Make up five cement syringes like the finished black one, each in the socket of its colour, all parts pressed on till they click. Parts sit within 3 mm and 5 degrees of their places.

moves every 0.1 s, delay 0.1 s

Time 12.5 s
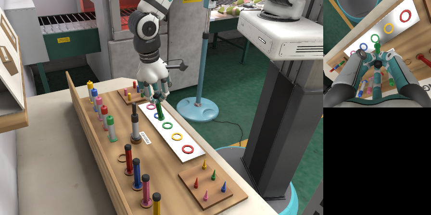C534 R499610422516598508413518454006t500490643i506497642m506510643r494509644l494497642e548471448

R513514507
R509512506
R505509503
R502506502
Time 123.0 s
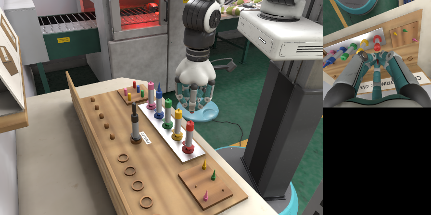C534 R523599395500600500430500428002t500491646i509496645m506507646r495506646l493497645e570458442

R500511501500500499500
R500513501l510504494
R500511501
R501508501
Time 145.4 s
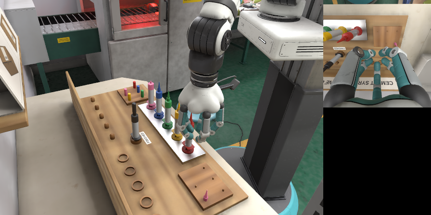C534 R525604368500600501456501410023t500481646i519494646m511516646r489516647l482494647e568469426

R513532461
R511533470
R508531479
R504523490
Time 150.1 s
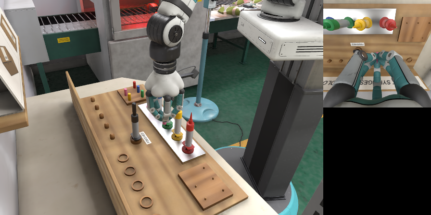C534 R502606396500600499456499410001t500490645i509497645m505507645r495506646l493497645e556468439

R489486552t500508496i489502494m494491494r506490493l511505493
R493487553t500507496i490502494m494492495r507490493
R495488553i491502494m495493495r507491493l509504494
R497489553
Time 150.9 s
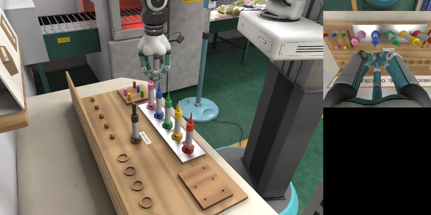C534 R494597441500600499456499410001t500491645i509497645m505507646r496506646l492497646e558457463

R493501536t500510494i486503491m491489491r509486489l516506489
R495505522
R497506512t500506496i492501495m494494495r506491493l510504493
R499504505
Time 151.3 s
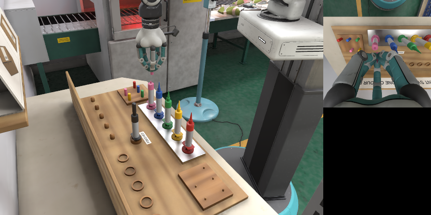C534 R491597456500600499456499410001t500491645i509497645m505507645r496506645l493497645e556457469

hold
Ri491502495
hold
hold
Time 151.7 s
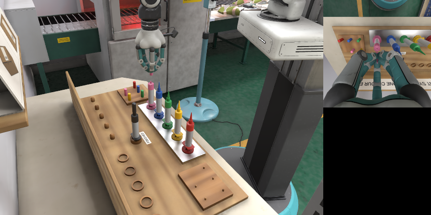C534 R491599457500600500456500410001t500490645i509496645m505507645r496506645l493497645e555458469

R500505500
R499510500501500500500
R499511500
R500510501
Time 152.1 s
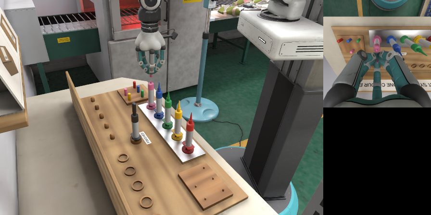C534 R490601457500600500456500410001t500490645i509496645m505507645r496506645l493497645e553459469

R501508501
R501506501m494495496l511504493
R501504501
R501504501
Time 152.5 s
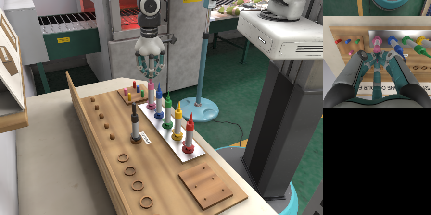C534 R490605457500600501456501410001t500490645i509496645m505507645r496506645l493497645e551461468

R501503501
R501503501t500507496r507490492l512505492
R501503501t500508496i489503494m492493494r509488491l514505491
Rt500510494i487503492m491491492r509487490
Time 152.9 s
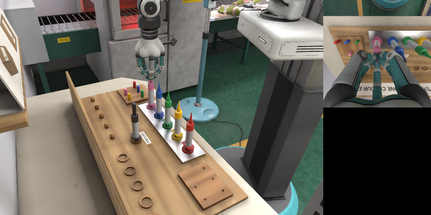C534 R490606457500600501456501410001t500490645i509496645m505507645r496506645l493497645e550462468

Rr510486488l516506489
hold
Rr510486489
R501505501
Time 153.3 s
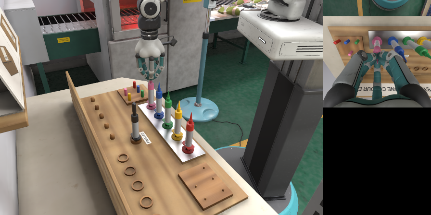C534 R490606457500600501456501410001t500491645i509496645m505507645r496506645l493497645e550462468

R502509501
R502513502
R503515502
R503513501i486505491m490487490r509487490l515506490
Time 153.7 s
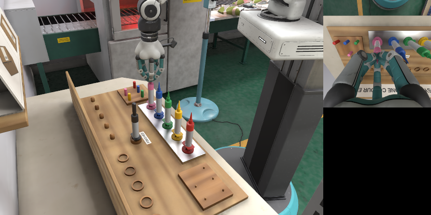C534 R490608457500600501456500410001t500491645i509496644m506507645r496506645l493497645e549463468

R503513501
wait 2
R502508501t500505497i493502496m495493495r504493495l508503495
R501503501t500500501i499500500m499500500r500500501l501500500
R501502501t500499500i501500500m500501500r499500500l499500500
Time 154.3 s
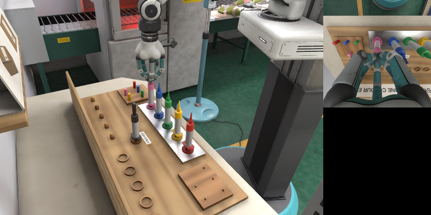C534 R490608457500600500456500410001t500490645i509497644m506507645r496506645l493497645e549463468

R501499501m500501500r500501500
R501491501t500499499m500501499r500500499l500500499
R501479501i501500499m501501499r500501499l499500499
R499465502499496501500t500495500i505498500m503504500r497504500l495499500
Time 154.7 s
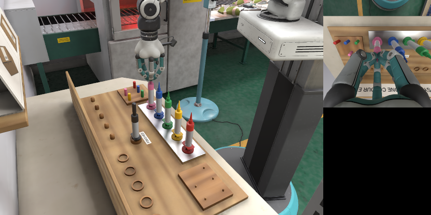C534 R490606457500600501456501410005t500489645i511496645m507508645r495508645l491497645e550462468

R496460505500492500500t500490501i510497501m506508501r493509501l489497501
R482479513500491500500m506508501r492509501l489497501
R467505520500491500500t500494501i506498502m504507501r494507501
R462526522500491499500t500497501i503499501r497504501
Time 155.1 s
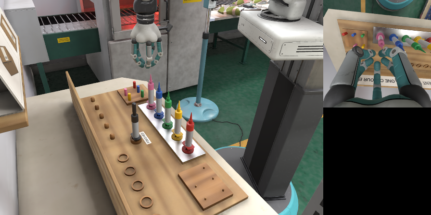C534 R485595460500600500466500406024t500479646i519494645m512515646r489515646l482494646e556457471

R466535520500491500500l498499501
R473540517500491501500
R479542514500491501500
R485542510500492501500l499500500
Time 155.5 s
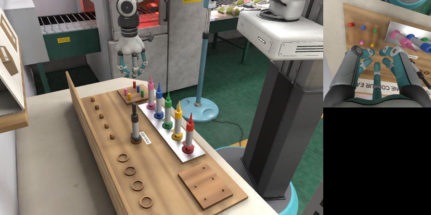C534 R471610468501600500479500402029t500478646i521493646m513518646r487518647l479493647e541470473

R491537506500494501500
R497526503
R500515502
R500506501
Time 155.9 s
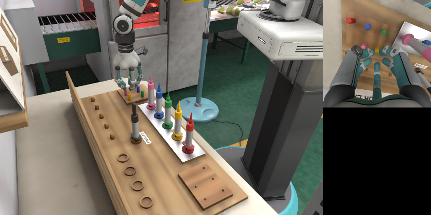C534 R467624470500600500486500401029t500477646i521493646m513518646r487518647l478493647e532482474

hold
hold
R501499501
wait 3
R501507500
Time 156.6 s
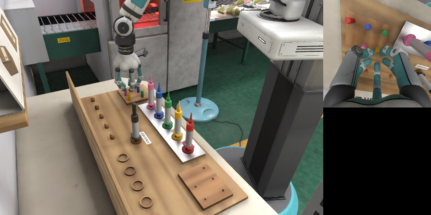C534 R467625470500600500486500401029t500477646i521493646m513518646r487518647l478493647e531483474

R501515500
R501523500
R501526501
R501520501
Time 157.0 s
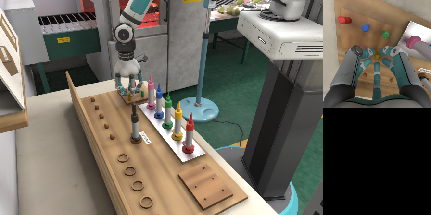C534 R467633470500600500486500401029t500477646i521493646m513518646r487518647l478493647e529487474

R501510501
R501503500
hold
hold
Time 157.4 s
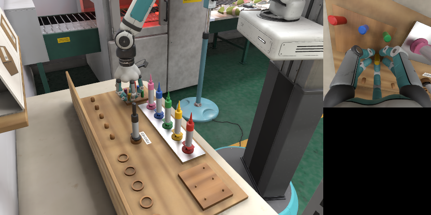C534 R467637470500600500486500401029t500477646i521493646m513518646r487518647l478493647e526492474

hold
R501500501t500503500i498501500m498498500r502497500l503501500
Rt500505500i496501500m498496500r503496500l505501500
R501500501m498496500r503496500
R501500501t500505500i496501500m497496500r503496500l505502500
Rt500505500i496501500m497496500r503496500l505502500
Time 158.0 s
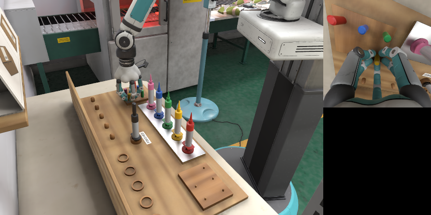C534 R467638470500600500486500401022t500482647i518494646m512516646r489515647l481494647e526492474

R500500501t500505500i496502500m497496500r503496500l505502500
Rt500505500i496502500m497496500r503495500l505502500
R501499501t500505500i496502500m497496500r503495500l505502500
Rt500500499i496501500m500499500r501499499l505502500
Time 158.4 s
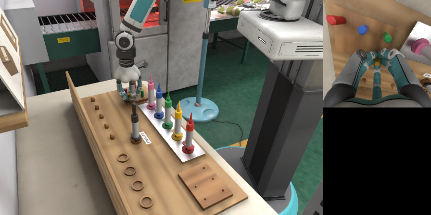C534 R467638470500600500486500401012t500487647i514495646m509512647r492511647l487496647e526492474

R501498501t500499499m500500499l502501499
R501495501t500507496i493502496m495493495r506492494l508502495
R501490500t500512494i487504491m490487491r510486491l514504490
R501481500t500515492i482506487m488483488r513482487l519506487
